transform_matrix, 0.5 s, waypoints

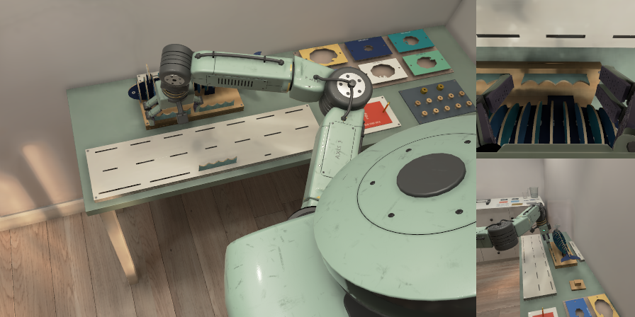R 744 124 42, 24 0 -97, 1 100 0, 110. Base. Camera 48 266 971, 47 -24 -85, -31 -94 9
matrix: -0.972 0.006 0.237 0.744 0.005 1.000 -0.002 0.124 -0.237 -0.001 -0.972 0.042; gripper: 0.110
base: 0.000 0.000 0.000

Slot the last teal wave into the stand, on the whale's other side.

matrix: -0.934 -0.271 0.234 0.703 -0.262 0.963 0.069 0.103 -0.244 0.003 -0.970 0.053; gripper: 0.069
